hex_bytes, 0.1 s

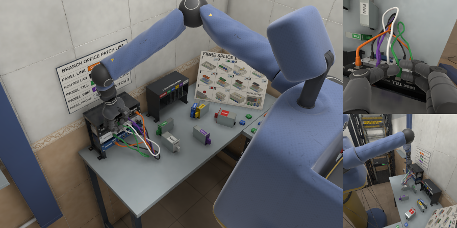R -241 1012 1030, 10 98 16, -63 18 -75, 0, tips 0 -12 159, 15 7 160, -15 13 161. Base. Camera 1205, 0 67 74, 100 -1 0

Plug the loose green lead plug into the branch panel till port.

800800800800800800E778007BE81880084380B80083680D800800800
